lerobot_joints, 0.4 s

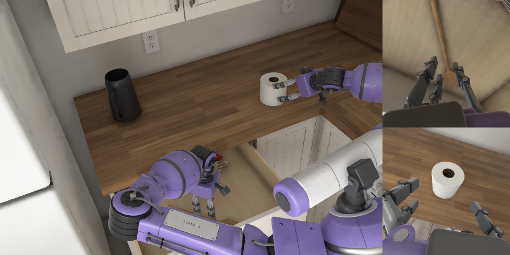R joints 132 94 -92 108 -118 46 -124, 766 -282 282, 81 7 -58, 8 -100 0, 128. L joints 129 84 -100 119 -84 72 -76, 532 205 77, 0 1 -100, 68 -73 -1, 36. Torso joints 292. Camera -210 475 1119, 73 -24 -64, -39 -92 -10
{"right_j1.pos": 131.7, "right_j2.pos": 94.2, "right_j3.pos": -91.8, "right_j4.pos": 108.5, "right_j5.pos": -118.4, "right_j6.pos": 45.9, "right_j7.pos": -123.8, "right_grip.pos": 100, "left_j1.pos": 128.6, "left_j2.pos": 84.1, "left_j3.pos": -100.2, "left_j4.pos": 119.2, "left_j5.pos": -84.4, "left_j6.pos": 71.8, "left_j7.pos": -76.5, "left_grip.pos": 28, "t1.pos": 291.6}

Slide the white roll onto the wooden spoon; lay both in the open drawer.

{"right_j1.pos": 127.9, "right_j2.pos": 93.1, "right_j3.pos": -91.9, "right_j4.pos": 108.1, "right_j5.pos": -130.1, "right_j6.pos": 40.4, "right_j7.pos": -115.8, "right_grip.pos": 100, "left_j1.pos": 126.6, "left_j2.pos": 82.7, "left_j3.pos": -103.0, "left_j4.pos": 118.7, "left_j5.pos": -87.6, "left_j6.pos": 67.7, "left_j7.pos": -75.7, "left_grip.pos": 28, "t1.pos": 291.5}
